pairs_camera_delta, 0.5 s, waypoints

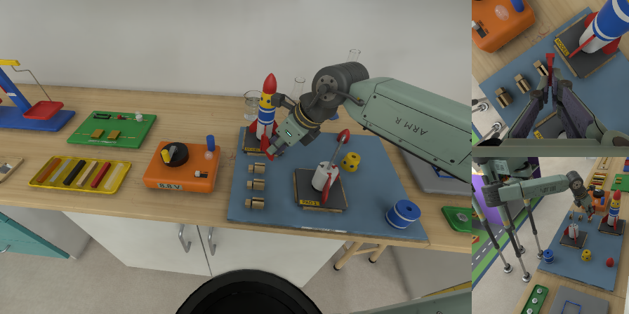R 102 -24 588, -31 41 86, 67 -55 50, 4. Base. Camera 538, 0 -67 -74

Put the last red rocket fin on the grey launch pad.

position x=+29 y=-9 z=-19 rotation rx=+0.2 ry=+36.9 rz=+40.6 grip=-4 | base forward=+0 left=+0 turn_left=+0.0
